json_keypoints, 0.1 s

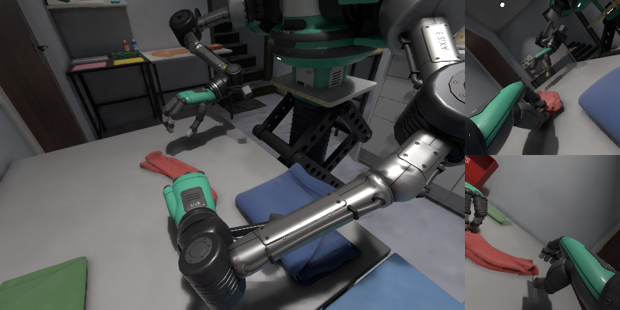R 450 -15 223, 57 8 -82, 81 11 57, 40, tips 15 19 124, 21 74 125, 4 74 125, -13 75 122, -27 77 110. L 481 201 168, -6 -60 -80, 9 79 -61, 0, tips 14 -38 124, 21 -53 127, 3 -53 126, -13 -47 122, -27 -49 109. Base. Camera 540 515 487, -34 -75 -57, -89 45 -5
{"right": {"points": [381.4, -25.2, 320.7, 425.2, -18.3, 205.3, 474.0, -11.7, 239.8], "thumb": [14.9, 19.1, 124.3], "index": [20.8, 74.2, 125.3], "middle": [4.0, 74.3, 125.4], "ring": [-12.7, 75.0, 121.8], "little": [-27.2, 76.5, 109.6]}, "left": {"points": [488.1, 273.8, 263.7, 481.5, 209.4, 162.2, 479.8, 193.6, 174.3], "thumb": [14.5, -38.1, 124.4], "index": [21.0, -53.5, 126.5], "middle": [3.0, -52.5, 125.8], "ring": [-12.9, -46.7, 121.7], "little": [-27.5, -48.9, 109.0]}, "base": [0.0, 0.0, 0.000]}

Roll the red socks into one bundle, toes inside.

{"right": {"points": [381.5, -25.2, 321.1, 425.5, -18.3, 205.7, 474.0, -11.7, 240.2], "thumb": [15.1, 18.7, 124.2], "index": [20.8, 74.2, 125.2], "middle": [4.0, 74.9, 125.4], "ring": [-12.9, 75.1, 121.8], "little": [-27.1, 76.7, 109.6]}, "left": {"points": [488.5, 275.4, 262.1, 481.7, 210.7, 160.8, 480.1, 194.9, 173.0], "thumb": [19.3, -71.2, 108.0], "index": [19.3, -32.5, 116.9], "middle": [4.9, -42.9, 120.7], "ring": [-12.8, -46.6, 121.7], "little": [-27.4, -48.7, 109.0]}}
